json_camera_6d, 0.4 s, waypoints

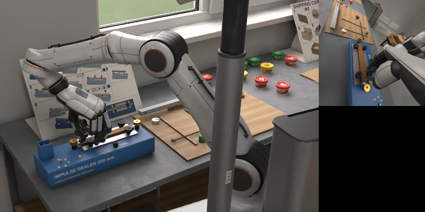R -223 100 1489, -2 89 45, 100 4 -2, 25, tips 21 43 177, 34 89 178, 9 89 178, -14 56 93, -30 55 84. Base. Camera 887, 1 -88 -47
{"arm": {"position": [-0.223, 0.100, 1.489], "rotation": [0.032, -0.452, 0.891, 0.999, 0.036, -0.017], "gripper": 0.025, "thumb": [0.021, 0.043, 0.177], "index": [0.034, 0.089, 0.178], "middle": [0.009, 0.089, 0.178], "ring": [-0.014, 0.056, 0.093], "little": [-0.030, 0.055, 0.084]}, "base": [0.000, 0.000, 0.000]}

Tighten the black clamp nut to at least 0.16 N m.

{"arm": {"position": [-0.221, 0.100, 1.487], "rotation": [-0.726, -0.322, 0.607, 0.687, -0.331, 0.647], "gripper": 0.025, "thumb": [0.021, 0.043, 0.177], "index": [0.034, 0.088, 0.178], "middle": [0.009, 0.089, 0.178], "ring": [-0.014, 0.057, 0.093], "little": [-0.030, 0.056, 0.085]}, "base": [0.000, 0.000, 0.000]}
